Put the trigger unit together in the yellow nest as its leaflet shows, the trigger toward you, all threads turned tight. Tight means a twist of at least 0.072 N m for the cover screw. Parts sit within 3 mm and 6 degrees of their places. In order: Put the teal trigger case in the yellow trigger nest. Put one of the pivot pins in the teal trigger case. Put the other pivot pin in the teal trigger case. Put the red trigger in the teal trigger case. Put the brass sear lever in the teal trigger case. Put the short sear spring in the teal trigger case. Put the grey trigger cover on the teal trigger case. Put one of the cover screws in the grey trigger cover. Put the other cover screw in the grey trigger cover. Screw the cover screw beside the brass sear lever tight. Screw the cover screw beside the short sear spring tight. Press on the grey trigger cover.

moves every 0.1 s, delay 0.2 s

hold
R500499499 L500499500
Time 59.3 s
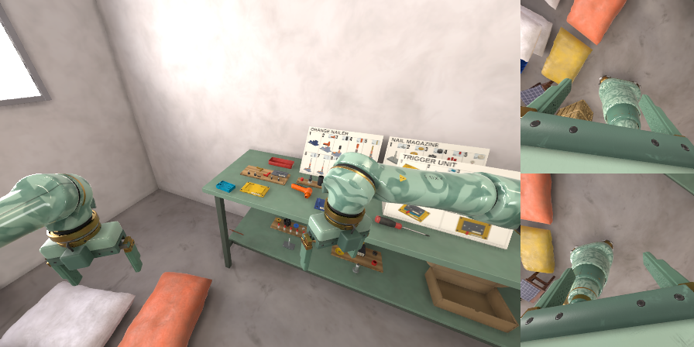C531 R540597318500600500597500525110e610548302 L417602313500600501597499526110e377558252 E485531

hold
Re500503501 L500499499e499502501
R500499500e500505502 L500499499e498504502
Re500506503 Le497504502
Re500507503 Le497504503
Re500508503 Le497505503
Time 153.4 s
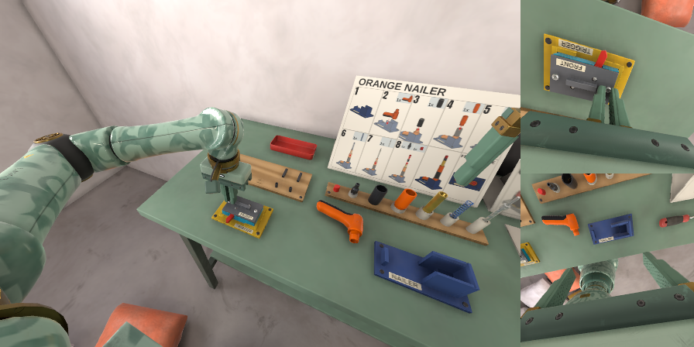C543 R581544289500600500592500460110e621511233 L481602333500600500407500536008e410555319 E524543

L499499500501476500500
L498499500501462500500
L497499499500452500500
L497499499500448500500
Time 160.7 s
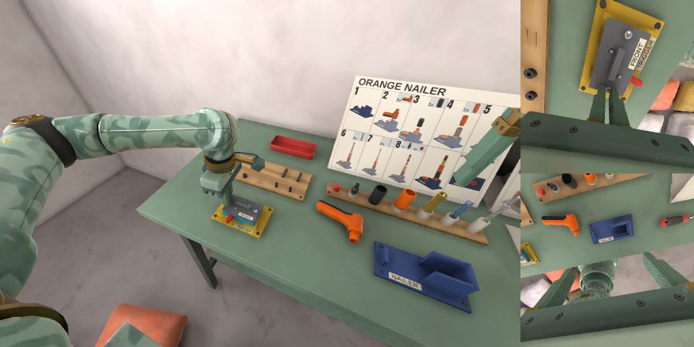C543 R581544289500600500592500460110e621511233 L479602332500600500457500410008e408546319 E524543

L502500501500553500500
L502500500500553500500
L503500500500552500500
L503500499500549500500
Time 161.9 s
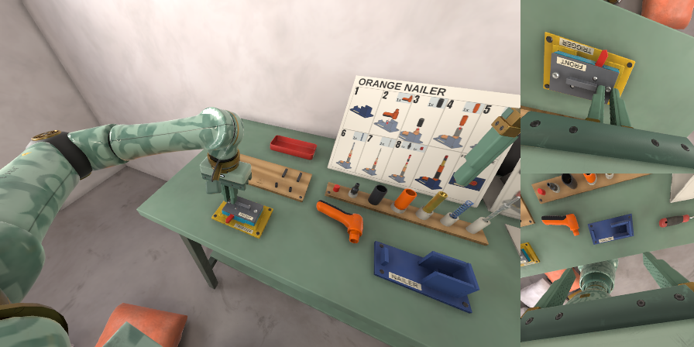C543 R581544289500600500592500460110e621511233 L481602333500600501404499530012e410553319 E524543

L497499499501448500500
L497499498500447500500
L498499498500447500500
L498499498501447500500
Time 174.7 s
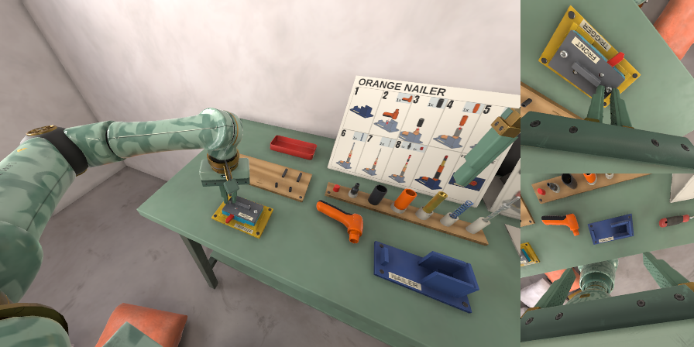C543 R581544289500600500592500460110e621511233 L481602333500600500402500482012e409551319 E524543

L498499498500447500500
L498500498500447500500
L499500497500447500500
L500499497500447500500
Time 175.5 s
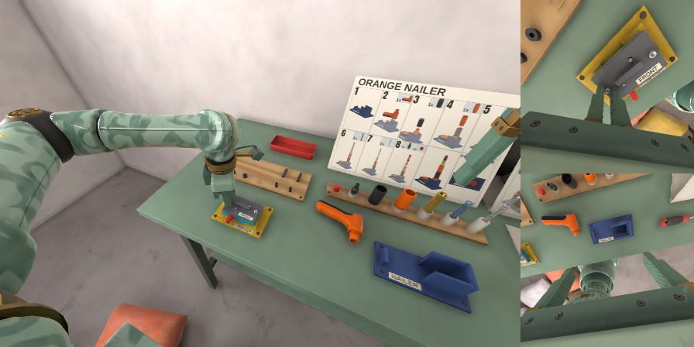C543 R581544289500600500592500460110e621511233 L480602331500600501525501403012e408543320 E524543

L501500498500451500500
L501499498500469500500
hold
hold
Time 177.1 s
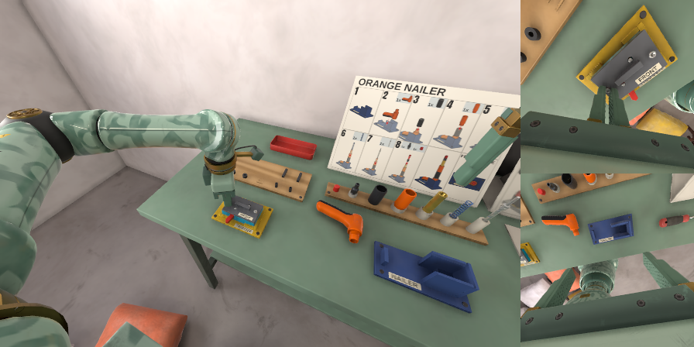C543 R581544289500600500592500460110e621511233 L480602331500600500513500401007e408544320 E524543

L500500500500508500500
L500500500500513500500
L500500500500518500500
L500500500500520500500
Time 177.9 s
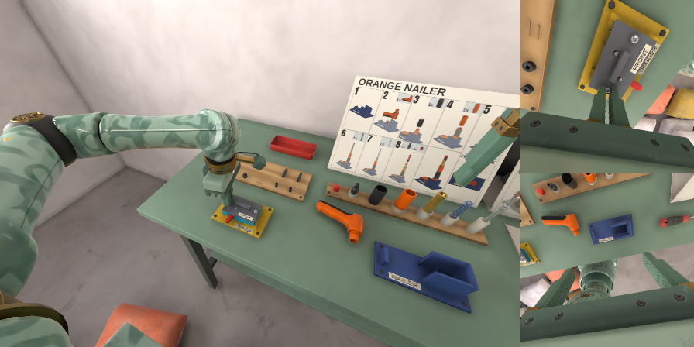C543 R581544289500600500592500460110e621511233 L480602332500600501472501404007e408545319 E524543

L500500500500521500500
L500500500500521500500
L500499500500520500500
L500499500500514500500
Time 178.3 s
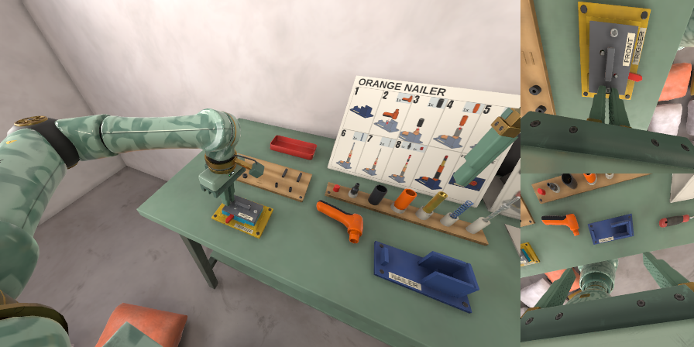C543 R581544289500600500592500460110e621511233 L480602332500600500443500418008e408547319 E524543

L500500500500509500500
L500499500500508500500
L500499500500507500500
L500500499500498500500
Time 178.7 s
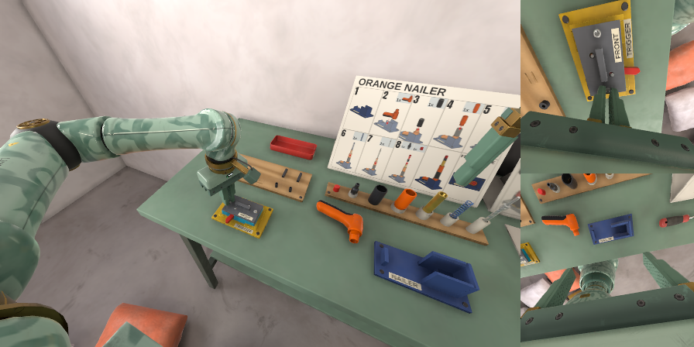C543 R581544289500600500592500460110e621511233 L480602332500600501425500433008e408548319 E524543

hold
hold
L499499500500499500500
hold
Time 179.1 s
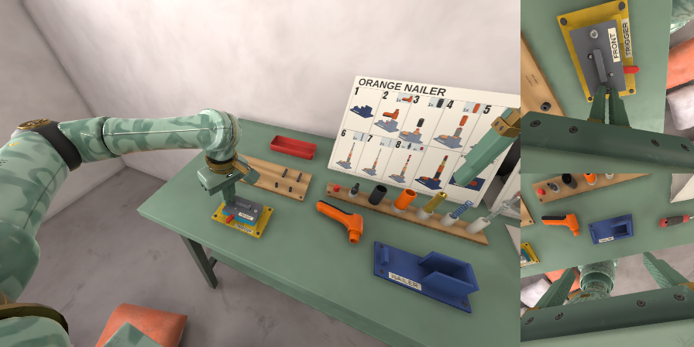C543 R581544289500600500592500460110e621511233 L480602332500600501424500435008e408548319 E524543

L500500500500504500500
L501500500500515500500
L501499500500529500500
L501499500500544500500
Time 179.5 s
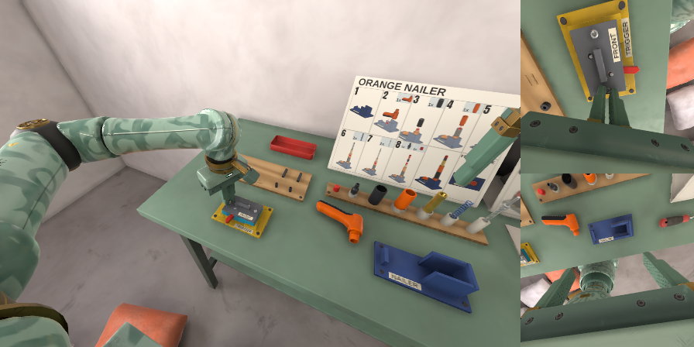C543 R581544289500600500592500460110e621511233 L480602332500600501423500436008e408548319 E524543

L502500500499554500500
L502500500499557500500
L502499499500548500500
L501499499500526500500
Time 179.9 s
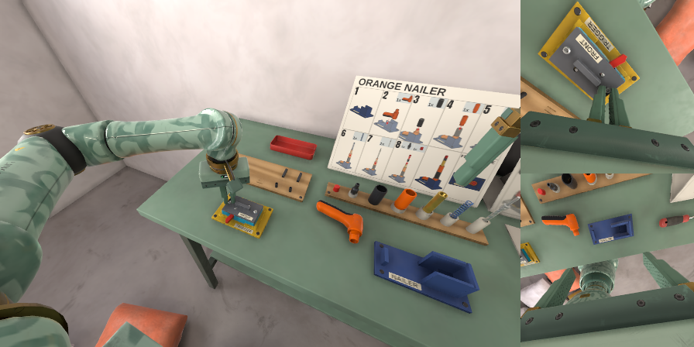C543 R581544289500600500592500460110e621511233 L481602332500600500400500493008e409551319 E524543

hold
hold
L500500500500500499510
L500499500500500499505
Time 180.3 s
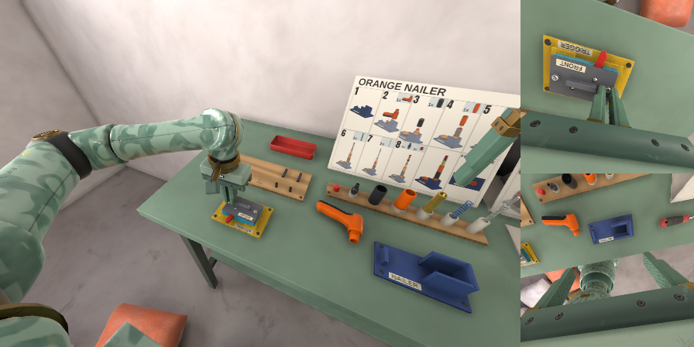C543 R581544289500600500592500460110e621511233 L481602332499600500407499537008e410553319 E524543

L500499499500500500500
hold
hold
L500493499500499500500
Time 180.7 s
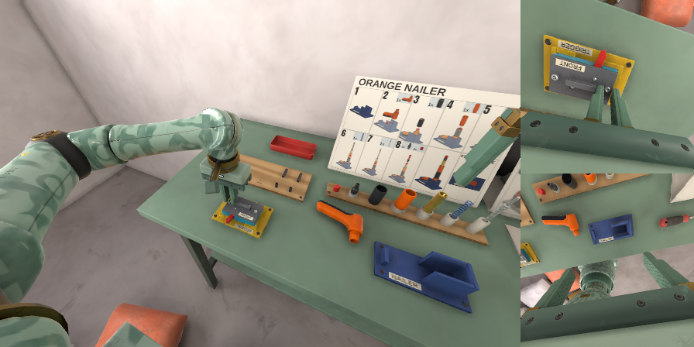C543 R581544289500600500592500460110e621511233 L481602332500600500407500537013e410553319 E524543

L501485499500497500500
L505486497500483500500
L511493495501465500500
L515498493501454500500
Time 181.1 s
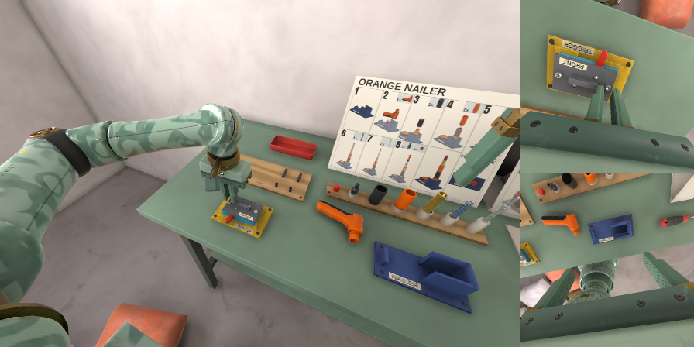C543 R581544289500600500592500460110e621511233 L481599332500600500406500535013e410551320 E524543

L516499492500450500500
L516499491500449500500
L517500491500449500500
L517500492501449500500
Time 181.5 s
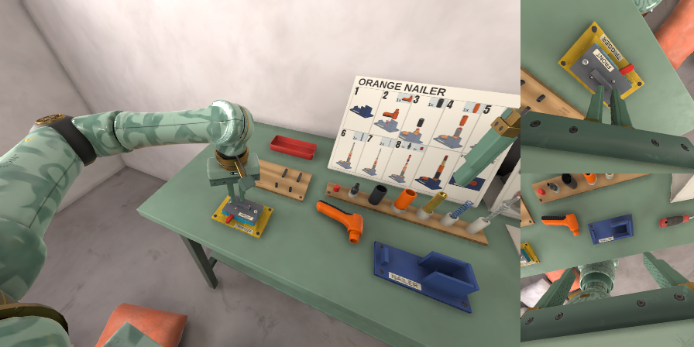C543 R581544289500600500592500460110e621511233 L487597330500600500404500472013e415546322 E524543

L516499492501449500500
L515499492500451499500
L514500493500455499500
L511500495500465500500
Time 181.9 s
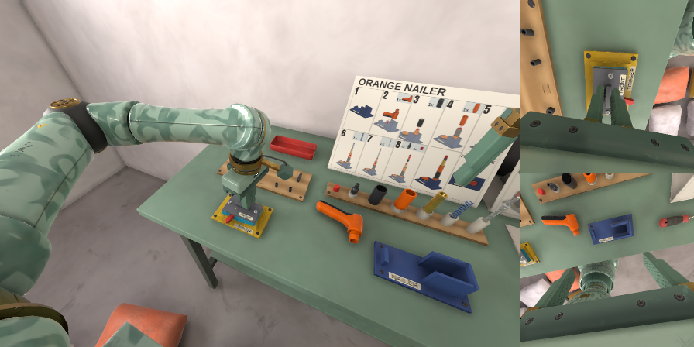C543 R581544289500600500592500460110e621511233 L495598326499600501452500412013e422541325 E524543

L507499496500476500500
L504499497500488500500
hold
hold
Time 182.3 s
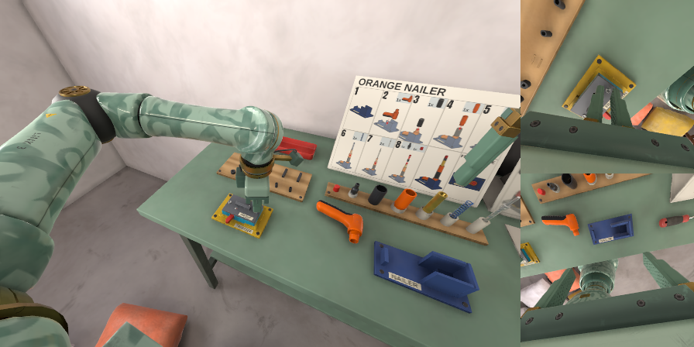C543 R581544289500600500592500460110e621511233 L500598324500600500505500400013e427537327 E524543

L499501500500493499500
L499503500500484499500
L500505500500476500500
L500507501500469500500
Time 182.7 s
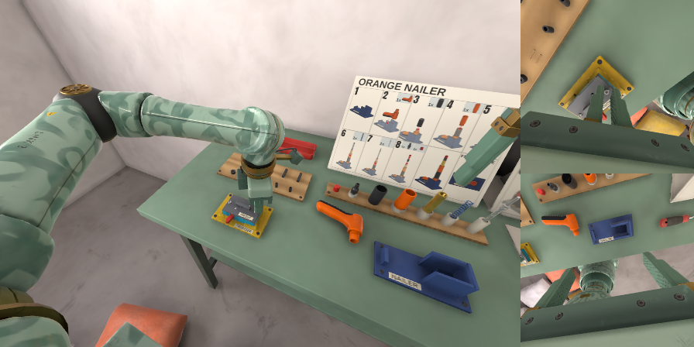C543 R581544289500600500592500460110e621511233 L500598323500600500513500401013e427537327 E524543

L500506501500466500500
L498504501500466500500
L498502501500466500500e500497500
L499501501500467500500
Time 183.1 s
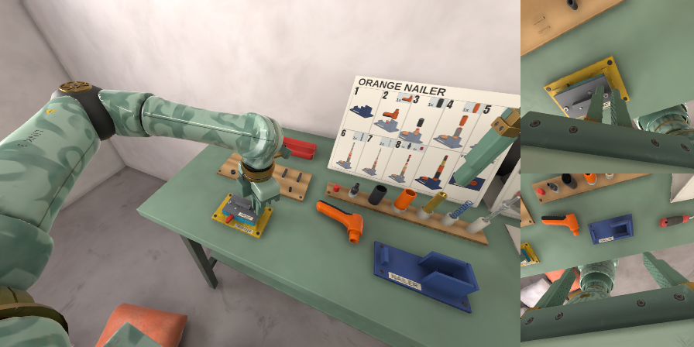C543 R581544289500600500592500460110e621511233 L500601324500600500554500416013e428535327 E524543

L499500501500474500500
L499499500500483500500
L499499500500491500500
hold
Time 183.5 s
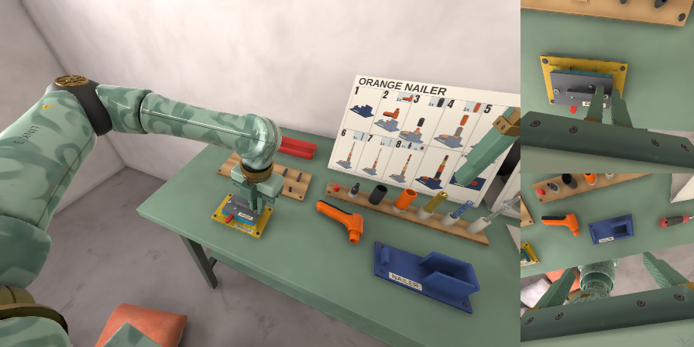C543 R581543289500600500592500460110e621511233 L499601324500600500587499450013e428533326 E524543

hold
hold
L500500499500512500495
L501500498500525500500
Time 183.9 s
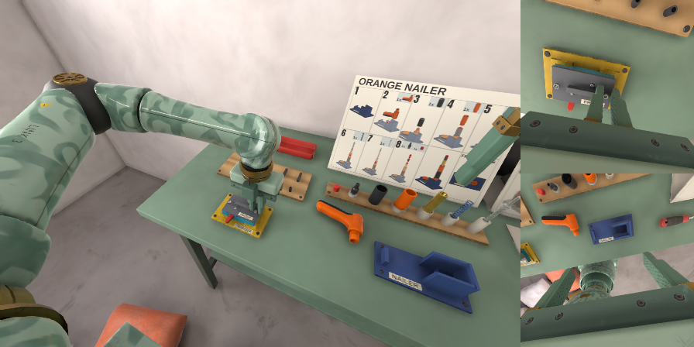C543 R581544289500600500592500460110e621511233 L499601324500600500590499457013e428532326 E524543

L502500497500538500500
L502500497500548500497
L502500496500552500500
L501500496500553499500
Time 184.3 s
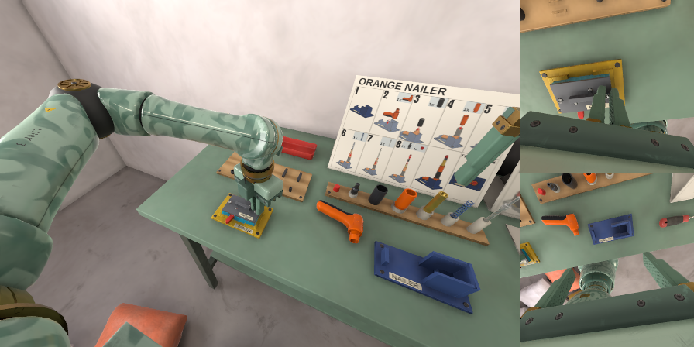C543 R581544289500600500592500460110e621511233 L500601324500600500563500422008e428534327 E524543

L501500496500553499500
L500500496500553500500
L499500496499553500500
L499500496499553500500
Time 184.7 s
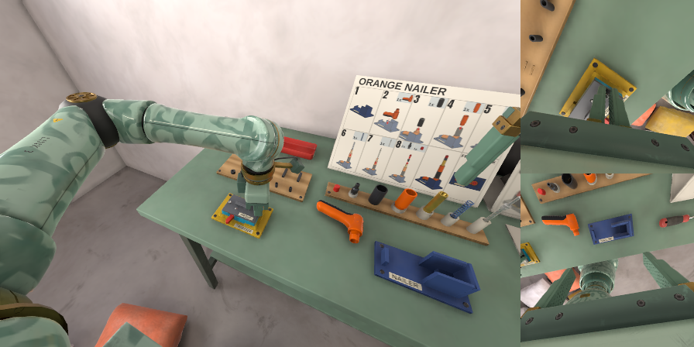C543 R581543289500600500592500460110e621511233 L500601323500600501486501401008e428540327 E524543

L498500496500553500500
L498500497500553500500
L497500497499553500500
L497500498499553499500
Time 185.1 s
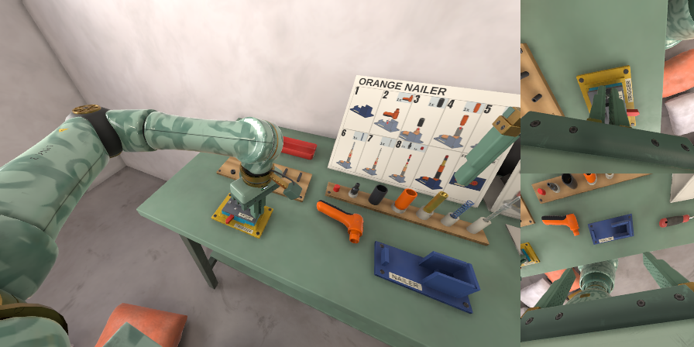C543 R581543289500600500592500460110e621511233 L499601321500600501418500442008e427545326 E524543

L497500499499553499500e496517496
L497500499500549500500
L498500499500530500500
hold
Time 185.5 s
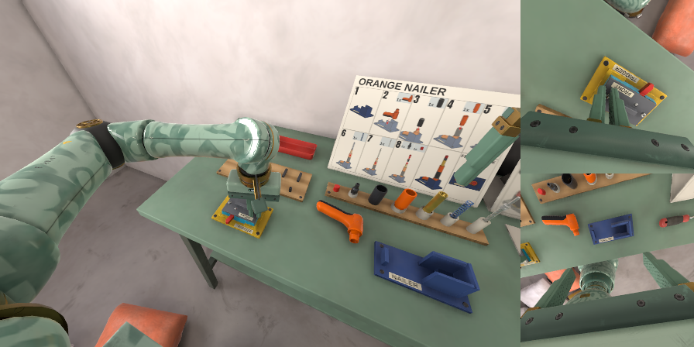C543 R581544289500600500592500460110e621511233 L498602321501600500402501519008e425551325 E524543

L499500499500501500500
hold
L500500499499498500504
L500500499499488500500
L501500499500476500500
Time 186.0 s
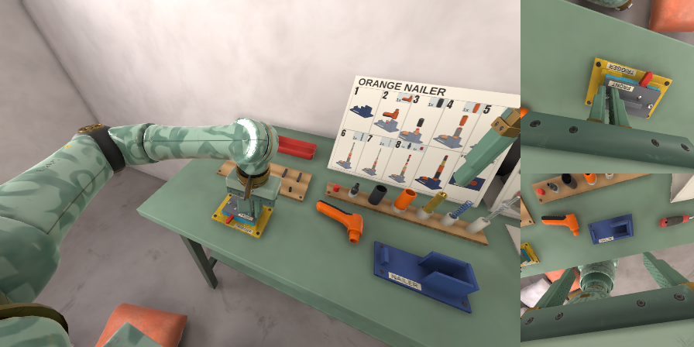C543 R581544289500600500592500460110e621511233 L498602321501600501407500536008e425553325 E524543

L502500499501462501500
L502499500500452500500
L503499501500448500500
L503499501500447500500
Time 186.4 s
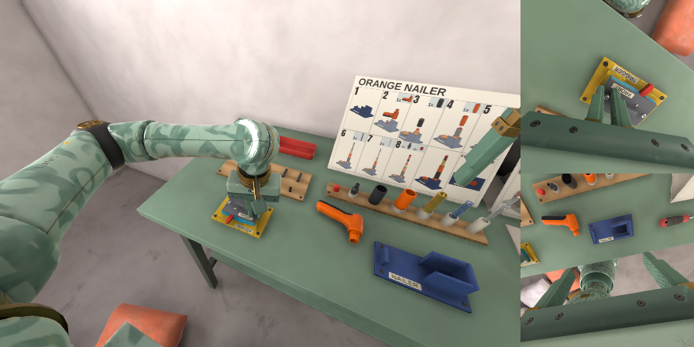C543 R581544289500600500592500460110e621511233 L498602321500600500400500501012e426551325 E524543

L502499501501448500500
L502499502501447500500
L501499502500447500500e502491501
L501499502500447500500
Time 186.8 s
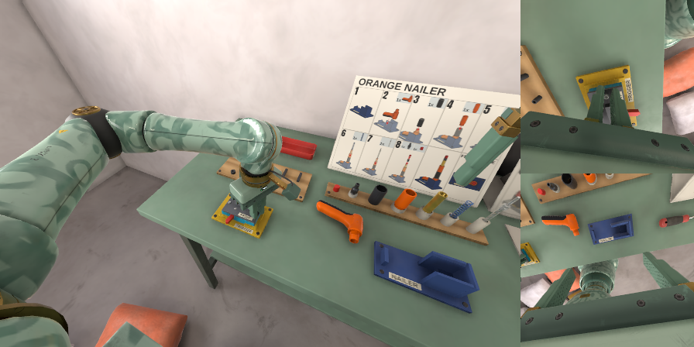C543 R581544289500600500592500460110e621511233 L499602322500600500430500429012e427545326 E524543

L500499503500447500500
L500499503500447500500
L499499502500448500500
L498499502500447500500
